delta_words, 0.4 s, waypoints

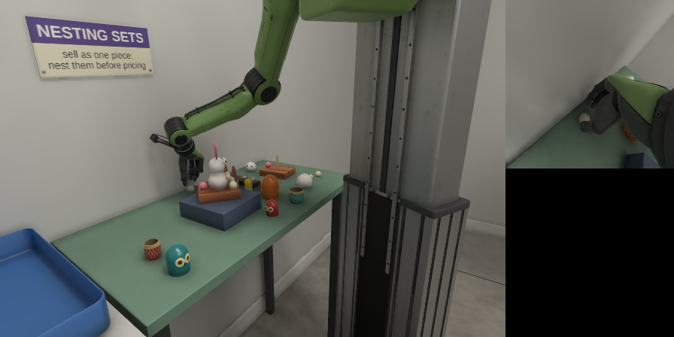R -239 330 975, -15 99 5, 31 -1 95, 36, tips 15 21 125, 24 72 126, 6 73 125, -10 40 66. Base. Camera 376, -1 29 96, 100 5 0

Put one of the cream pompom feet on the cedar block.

R right 5 down 28 cw 10 open 1t500499500m500500500r500500500 B500500500
